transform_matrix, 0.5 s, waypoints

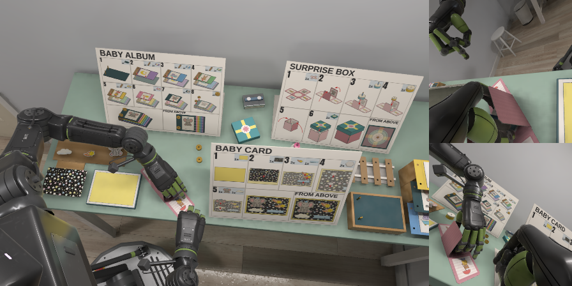R 365 64 113, 23 45 -86, 52 69 50, 0, tips 21 44 80, 18 45 123, 6 44 75, -10 40 66, -22 38 59. L 349 209 21, 11 0 -99, -15 99 -2, 45, tips 18 -16 125, 22 -75 126, 4 -76 126, -13 -115 119, -30 -107 101. Base. Camera 328 -180 1147, 20 37 -91, 88 -47 0
right matrix: -0.824 0.517 0.232 0.365 0.562 0.694 0.449 0.064 0.071 0.501 -0.863 0.113; gripper: 0.000; thumb: 0.021 0.044 0.080; index: 0.018 0.045 0.123; middle: 0.006 0.044 0.075; ring: -0.010 0.040 0.066; little: -0.022 0.038 0.059
left matrix: -0.982 -0.148 0.114 0.349 -0.149 0.989 -0.001 0.209 -0.113 -0.018 -0.993 0.021; gripper: 0.045; thumb: 0.018 -0.016 0.125; index: 0.022 -0.075 0.126; middle: 0.004 -0.076 0.126; ring: -0.013 -0.115 0.119; little: -0.030 -0.107 0.101
base: 0.000 0.000 0.000

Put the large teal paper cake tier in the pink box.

right matrix: -0.824 0.517 0.232 0.365 0.562 0.694 0.449 0.065 0.071 0.501 -0.863 0.113; thumb: 0.022 0.044 0.080; index: 0.017 0.047 0.124; middle: 0.006 0.044 0.076; ring: -0.010 0.040 0.067
left matrix: -0.982 -0.148 0.114 0.349 -0.149 0.989 -0.001 0.208 -0.113 -0.018 -0.993 0.021; gripper: 0.065; thumb: 0.015 -0.004 0.125; index: 0.022 -0.086 0.126; middle: 0.005 -0.087 0.127; little: -0.031 -0.110 0.099
